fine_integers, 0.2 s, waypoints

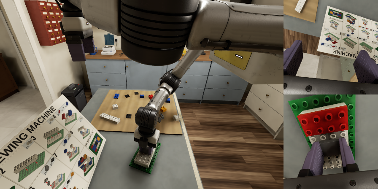R 405 114 42, 0 0 -100, -91 41 0, 31. L 614 49 442, 0 0 -100, 0 100 0, 94. Base. Camera 437 516 549, -3 -86 -50, -100 3 0
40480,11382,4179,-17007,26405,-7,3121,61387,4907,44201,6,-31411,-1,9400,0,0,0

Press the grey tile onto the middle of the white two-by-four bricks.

40477,11386,4209,-17010,26410,18,4121,61390,4904,44318,7,-31412,-2,9400,62,-8,7
